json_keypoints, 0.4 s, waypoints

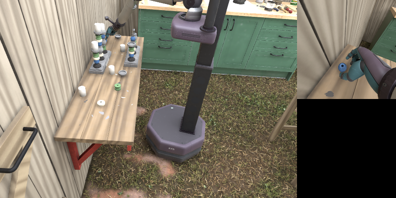R 747 -238 851, 49 21 -85, 39 -92 0, 35, tips 15 13 124, 15 81 125, 7 43 74, -10 40 66, -21 39 60. Base. Camera -2 1367 1625, 16 -75 -64, -97 -25 6
{"arm": {"points": [689.1, -263.3, 952.7, 736.7, -213.0, 851.1, 758.1, -263.1, 850.9], "thumb": [14.9, 12.8, 124.4], "index": [15.2, 81.2, 125.3], "middle": [6.6, 43.4, 73.9], "ring": [-9.8, 40.2, 65.9], "little": [-21.5, 38.8, 59.7]}, "base": [0.0, 0.0, 0.000]}

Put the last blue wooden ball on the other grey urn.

{"arm": {"points": [698.1, -260.0, 924.3, 747.4, -213.4, 822.6, 765.6, -256.1, 822.5], "thumb": [14.9, 17.8, 124.4], "index": [15.2, 76.2, 125.3], "middle": [6.6, 43.4, 74.0], "ring": [-9.8, 41.1, 66.1], "little": [-21.3, 38.7, 59.7]}, "base": [0.2, -0.1, 0.000]}
